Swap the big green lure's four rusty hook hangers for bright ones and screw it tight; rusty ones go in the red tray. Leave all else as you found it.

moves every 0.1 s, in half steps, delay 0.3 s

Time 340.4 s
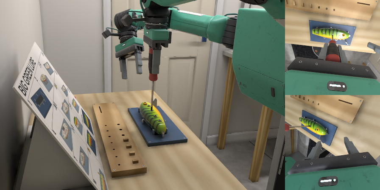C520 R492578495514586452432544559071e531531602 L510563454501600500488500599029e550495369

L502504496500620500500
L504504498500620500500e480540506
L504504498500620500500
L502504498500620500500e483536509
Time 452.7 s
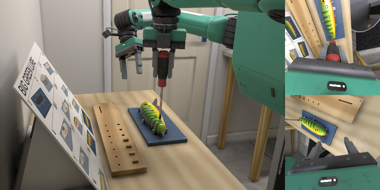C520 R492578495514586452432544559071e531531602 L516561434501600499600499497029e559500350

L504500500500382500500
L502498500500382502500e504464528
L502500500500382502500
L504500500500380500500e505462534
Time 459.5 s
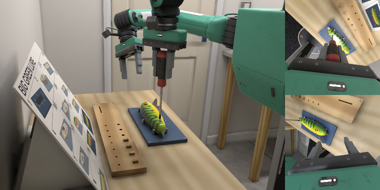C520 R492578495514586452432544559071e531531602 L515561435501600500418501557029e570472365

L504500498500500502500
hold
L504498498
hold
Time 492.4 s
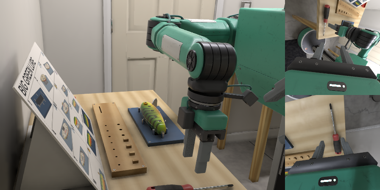C520 R529588375494600498526500404051e519534466 L548547337482570569481429568050e648535308

R509468517502500500500
R505486508
hold
hold
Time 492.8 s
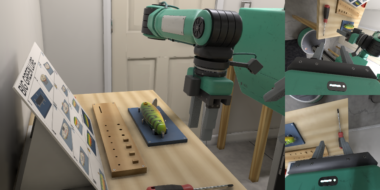C520 R532576382494600498526500404051e515526473 L548547337482570569481429568050e648535308

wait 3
R504502498
hold
R502502500
hold
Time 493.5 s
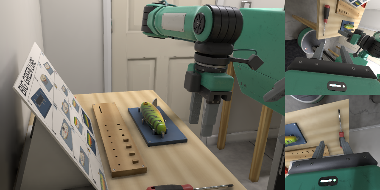C520 R532574383494600499526501404051e515525473 L548547337482570569481429568050e648535308

hold
hold
hold
hold
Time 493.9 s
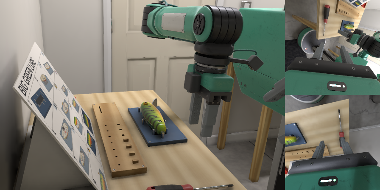C520 R532574383494600499526501404051e515525473 L548547337482570569481429568050e648535308

hold
hold
hold
hold
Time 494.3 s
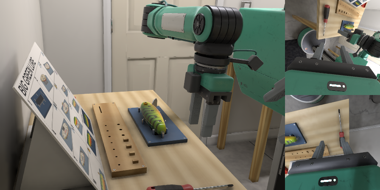C520 R532574383494600499526501404051e515525473 L548547337482570569481429568050e648535308

hold
hold
hold
hold
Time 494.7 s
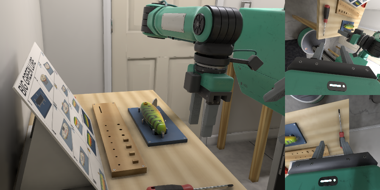C520 R532574383494600499526501404051e515525473 L548547337482570569481429568050e648535308

done
